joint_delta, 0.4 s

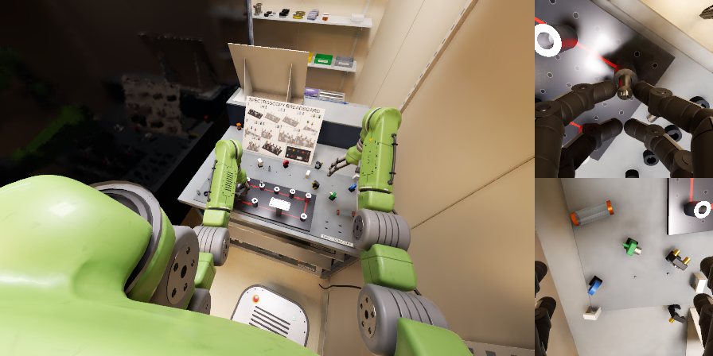R joints -10 35 37 45 111 158 31, 631 -101 203, 0 0 -100, 0 100 0, 126, tips 18 -74 147, 18 74 147, -18 74 147, -18 -74 147. L joints 18 -19 71 56 128 137 55, 463 323 79, 0 -1 -100, -57 82 -1, 13, tips 18 15 146, 18 -14 146, -18 -8 144, -18 8 144. Torso joints 784. Base. Camera 103 30 763, 56 24 -80, 39 -92 0

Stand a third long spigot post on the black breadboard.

Rt500500500i500500500m500500500r500500500 L500500500500500500500513t500507500i500493500m500487502r500513502
